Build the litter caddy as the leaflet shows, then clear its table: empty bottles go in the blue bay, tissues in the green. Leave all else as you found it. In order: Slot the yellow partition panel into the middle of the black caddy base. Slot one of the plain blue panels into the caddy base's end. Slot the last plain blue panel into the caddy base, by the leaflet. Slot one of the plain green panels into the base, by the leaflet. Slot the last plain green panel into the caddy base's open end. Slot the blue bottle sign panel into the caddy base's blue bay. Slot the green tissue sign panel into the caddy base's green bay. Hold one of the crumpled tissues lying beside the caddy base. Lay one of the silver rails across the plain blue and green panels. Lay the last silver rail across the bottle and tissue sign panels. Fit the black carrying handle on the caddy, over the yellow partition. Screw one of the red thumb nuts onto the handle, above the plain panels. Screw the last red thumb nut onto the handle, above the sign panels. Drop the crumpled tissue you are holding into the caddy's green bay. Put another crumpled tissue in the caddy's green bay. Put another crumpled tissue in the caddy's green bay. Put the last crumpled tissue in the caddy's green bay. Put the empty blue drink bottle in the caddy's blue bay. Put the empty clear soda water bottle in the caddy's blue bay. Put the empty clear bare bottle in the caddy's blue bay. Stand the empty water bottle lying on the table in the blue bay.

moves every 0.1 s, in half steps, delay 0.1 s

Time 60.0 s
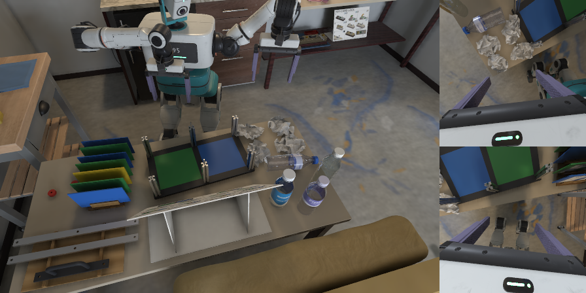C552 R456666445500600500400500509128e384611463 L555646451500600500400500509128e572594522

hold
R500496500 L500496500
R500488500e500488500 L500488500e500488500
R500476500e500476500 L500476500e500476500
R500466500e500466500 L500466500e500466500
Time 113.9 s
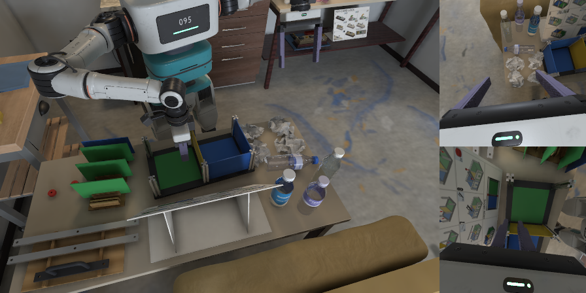C552 R471667373500600499475501597027e399592380 L577628450512590458404500473128e584594547

R395500481501504502500
R394500479501506502500
R392500480e407508543
R392500480500504500500e416508548
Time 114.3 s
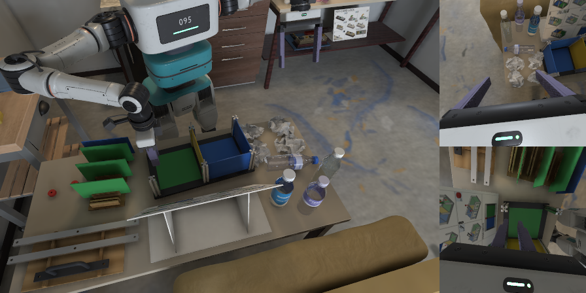C552 R448667369500600500478500598027e377594386 L577628450512590458404500473128e584594547

R394500479501506502500
R395500481
R394500479501504502500
R392500480500506500500
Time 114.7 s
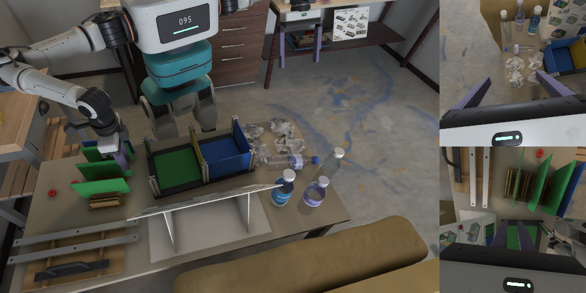C552 R424667364500600500481500598027e359597398 L577628450512590458404500473128e584594547

R397502480
R404508481501504502500
R427526485
R453544491499502503500
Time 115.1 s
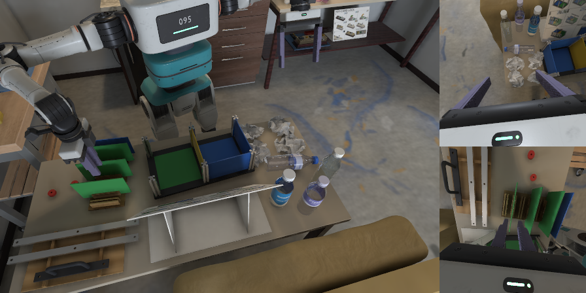C552 R402668360501600500485500599027e348601410 L577628450512590458404500473128e584594547

R477546497
R492536497
R500520500
hold
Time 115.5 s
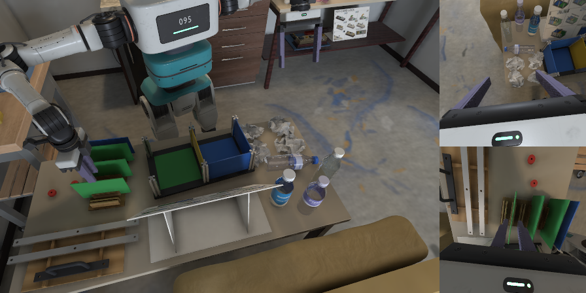C552 R397677359500600500485500599027e346602413 L577628450512590458404500473128e584594547

R500500500
hold
R500502500
R500518500
R500534500
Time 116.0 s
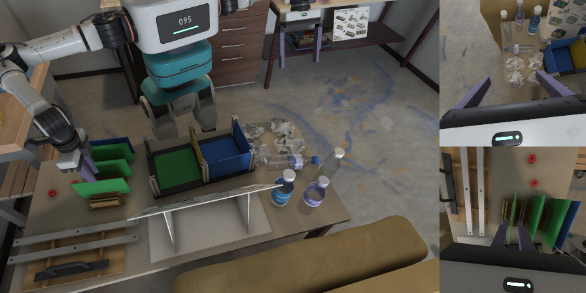C552 R398678359500600500485500599027e346602412 L577628450512590458404500473128e584594547

R500544500
R500546500
R500542500499502498500
R500534500499502498473
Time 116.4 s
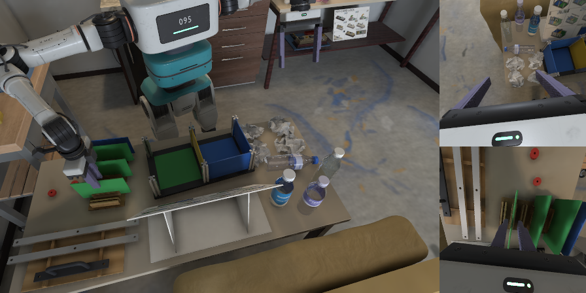C552 R398688359500600500485500599027e347602411 L577628450512590458404500473128e584594547

R500520500
R500508500
R502502499
hold
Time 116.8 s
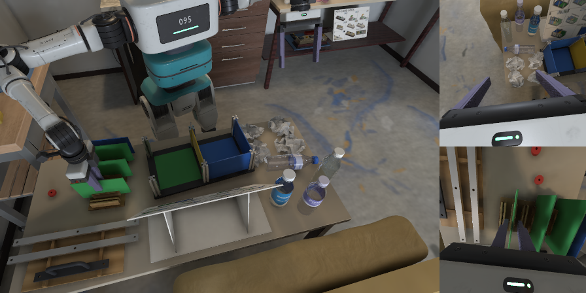C552 R398691359500600500486500599014e347602411 L577628450512590458404500473128e584594547

R500500500
hold
hold
hold
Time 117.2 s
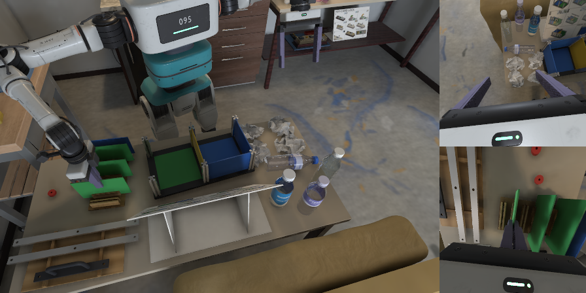C552 R398691359500600500486500599003e347602410 L577628450512590458404500473128e584594547

hold
R499500498500500500500
R499494498
R500478500
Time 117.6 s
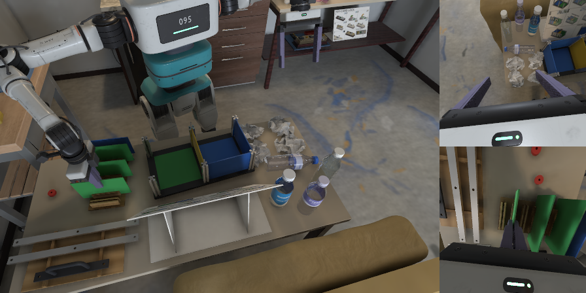C552 R397691359500600500486500599003e347602410 L577628450512590458404500473128e584594547

R502454499
R500430500
R500414500
R500402500
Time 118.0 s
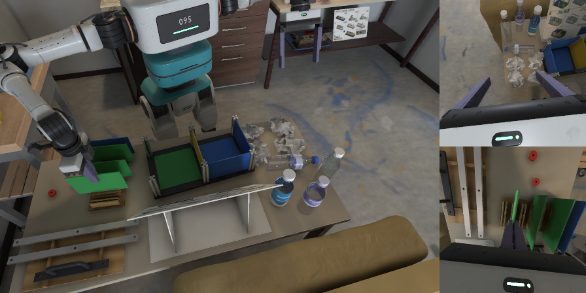C552 R397679359500600500486500599003e346602412 L577628450512590458404500473128e584594547

R502398499
R504400500
R516408502
R538428504501496502500
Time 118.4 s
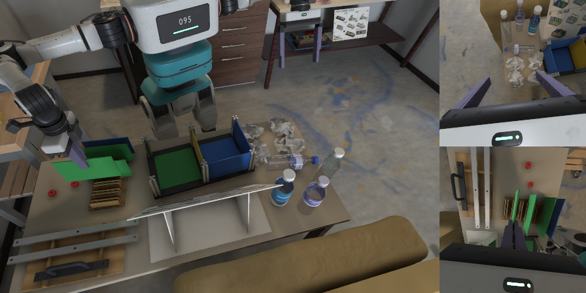C552 R398657359500600500486501599003e346601413 L577628450512590458404500473128e584594547

R563452506501494502500
R586474508500494500500e539476454 Le498500501
R599490509500494500500e548472450
R604494511499492498500e555472449
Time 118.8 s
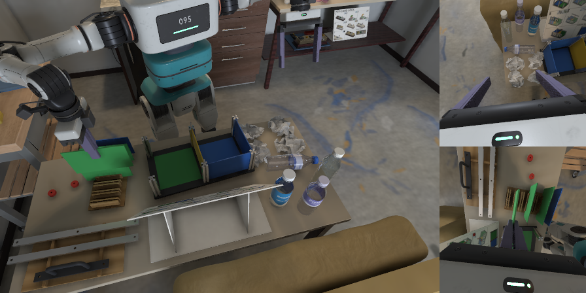C552 R414648360500600500482500598003e352597404 L577628450512590458404500473128e584594547

R602498512501492497500e560474451
R602496512501494497500
R604496511499494498500
R604496511500492500500
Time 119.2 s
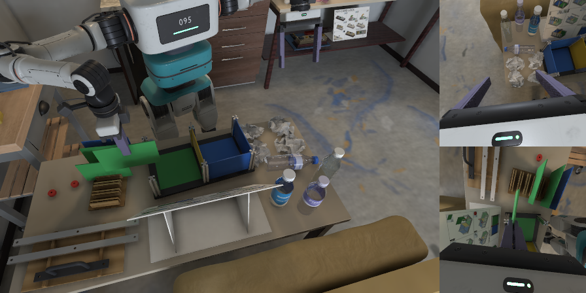C552 R434647363500600500477500597003e366591393 L577628450512590458404500473128e584594547

R602496510500492500500
R600496511499492498500
R591500510499494498500
R575510508499496498500
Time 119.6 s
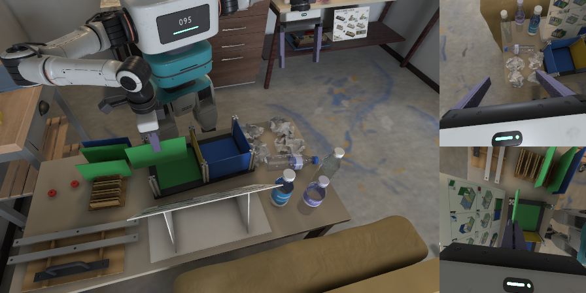C552 R459647366499600500471499596003e384587384 L577628450512590458404500473128e584594547

R552520505499496498500e541498490
R525526503e517504495
R507524501e504504498
R500514500
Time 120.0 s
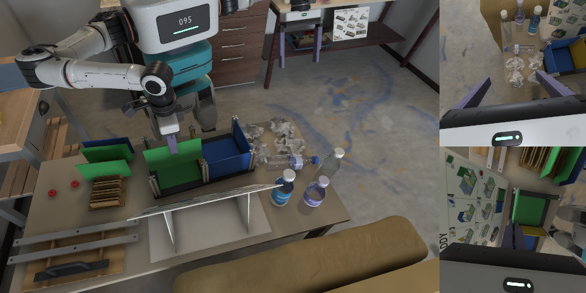C552 R468651367500600500469500595003e395587381 L577628450512590458404500473128e584594547

hold
R500498500
hold
R500500500
R501506502500498500500
R501510502
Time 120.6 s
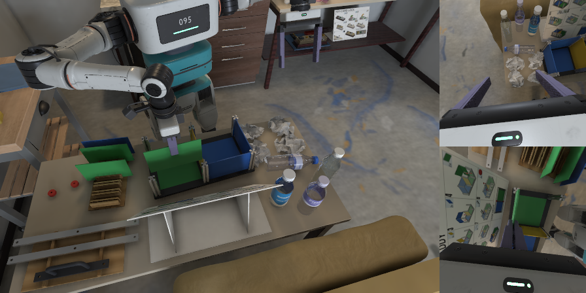C552 R468652367500600500469500595003e394587381 L577628450512590458404500473128e584594547

R501510502
R500510500
R500512500
R500512500
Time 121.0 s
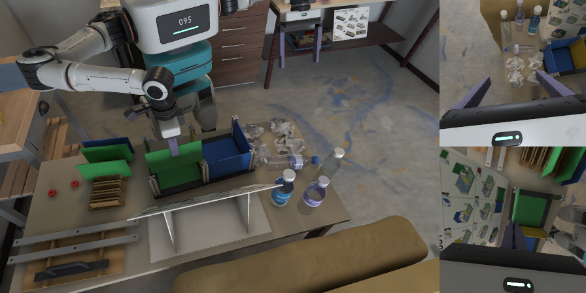C552 R468654367500600500468500595003e395588381 L577628450512590458404500473128e584594547

R498510501
R498510501
R500510500
R500510500
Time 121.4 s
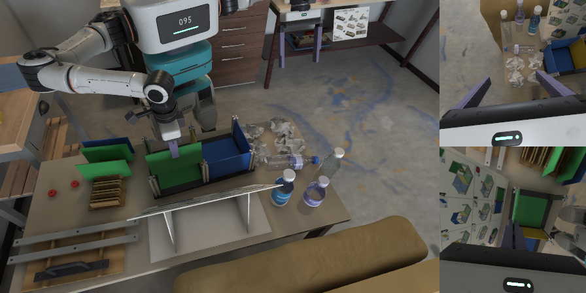C552 R468657367500600500468500595003e394589381 L577628450512590458404500473128e584594547

R500512500
R500512500
R500510500
R500510500
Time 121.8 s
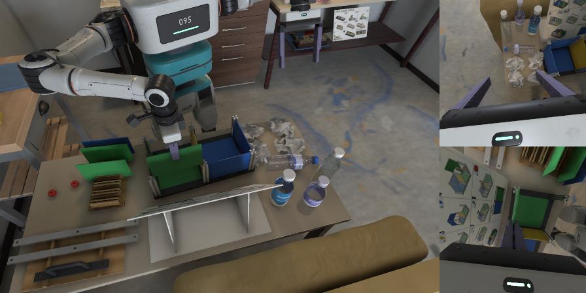C552 R468659367500600500468500595003e394590381 L577628450512590458404500473128e584594547

R500510500
R500510500
R500510500
R500508500
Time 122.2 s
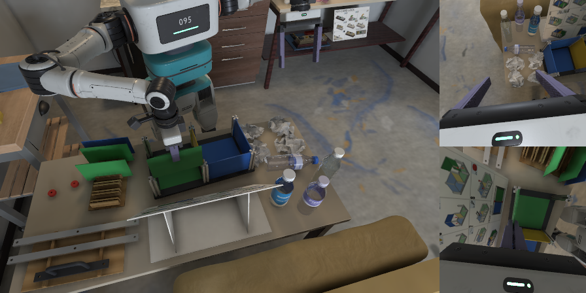C552 R468662367500600500468500595003e394591381 L577628450512590458404500473128e584594547

hold
hold
hold
R500514500
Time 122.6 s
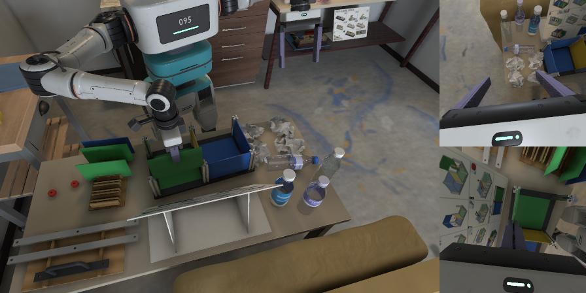C552 R468663367500600500468500595003e394592381 L577628450512590458404500473128e584594547

R500530500
R500546500
R500556500
R500560500
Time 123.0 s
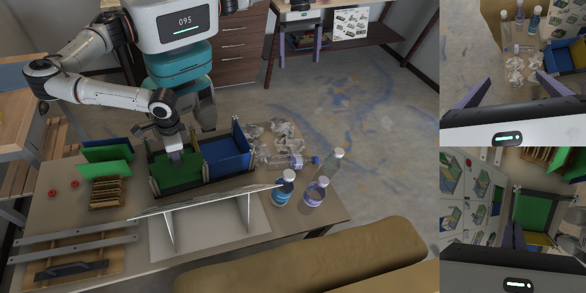C552 R468671367500600500468500595003e395594380 L577628450512590458404500473128e584594547

R500558500
R500554500
R500548500
R500536500
